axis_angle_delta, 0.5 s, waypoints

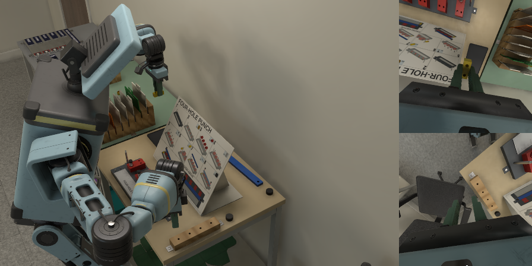R 339 -297 182, 0 0 -100, 1 100 0, 30. L 341 291 310, 0 0 -100, -39 92 1, 15. Base. Camera 319 -1307 1280, 9 80 -60, 99 -14 -4

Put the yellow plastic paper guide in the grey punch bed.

right position: -0.1 0.0 0.0; rotation: 0.06 -0.94 0.35 0.1
left position: -0.1 0.0 0.0; rotation: 0.24 -0.97 -0.08 0.1; gripper: 0.0
base: -2.5 -3.2 11.4
